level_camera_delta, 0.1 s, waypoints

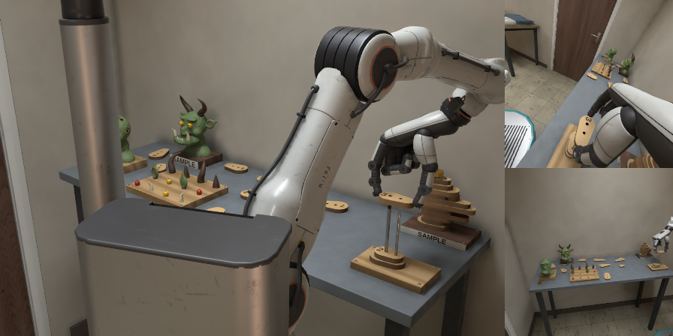R 302 465 1102, -16 97 -18, -75 0 66, 49, tips 21 16 177, 21 111 178, 9 63 92, -15 60 81, -31 59 74. Base. Camera 1513, 0 35 94, 100 1 0

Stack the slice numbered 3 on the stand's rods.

R500504500500500500485t500508499i500494500m500499501r500500500l501500500 B500499500
